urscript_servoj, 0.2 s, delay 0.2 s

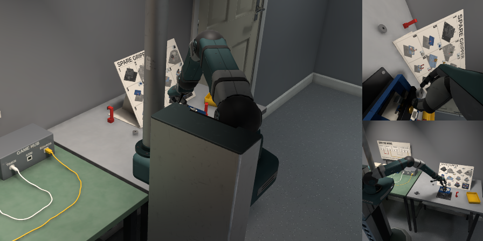R joints -46 73 65 -4 -43, 588 533 107, 49 -8 -87, 18 98 1, 20, tips 15 22 124, 16 72 125, 7 43 74. Torso joints 830. Base. Camera -867 -459 1017, 72 49 -49, 59 -81 6
servoj([-0.8060, 1.2668, 1.1278, -0.0694, -0.7591])
rq_move(201)
set_thumb([0.015, 0.022, 0.124])
set_index([0.016, 0.072, 0.125])
set_middle([0.007, 0.043, 0.074])
set_torso([0.830])
set_base([0.000, 0.000, 0.0000])

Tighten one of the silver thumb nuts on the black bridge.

servoj([-0.8043, 1.2671, 1.1260, -0.0664, -0.7581])
rq_move(223)
set_thumb([0.015, 0.028, 0.124])
set_index([0.015, 0.066, 0.125])
set_middle([0.006, 0.043, 0.074])
set_base([0.000, 0.000, 0.0001])
